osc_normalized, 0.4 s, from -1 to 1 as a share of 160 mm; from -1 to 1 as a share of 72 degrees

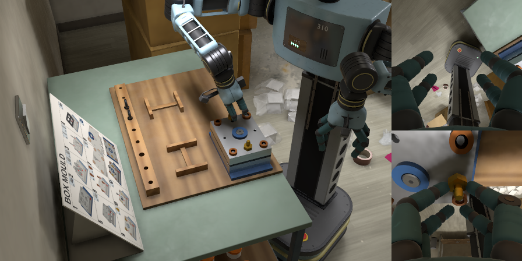R 374 -78 125, -27 15 -95, -50 -86 1, 20, tips 19 -16 130, 19 19 131, -19 12 129, -19 -11 129. L 420 279 247, -1 0 -100, 39 -92 0, 61, tips 19 39 131, 19 -39 131, -19 -38 131, -19 38 131. Base. Camera 1219 568 1037, -52 -51 -68, -68 73 -4

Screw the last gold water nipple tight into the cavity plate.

[-0.005, 0.014, -0.045, -0.019, 0.003, -0.007, 0.92, 0.000, 0.000, 0.000, 0.000, 0.000, 0.000, 0.000, 0.000, 0.000, 0.000, 0.000, 0.000, 0.000, 0.000, 0.000, 0.000, 0.000, 0.000, -0.10, 0.000, 0.000, 0.000, 0.000, 0.000, 0.000, 0.000, 0.000, 0.000, 0.000, 0.000, 0.000, 0.000, 0.000, 0.000]
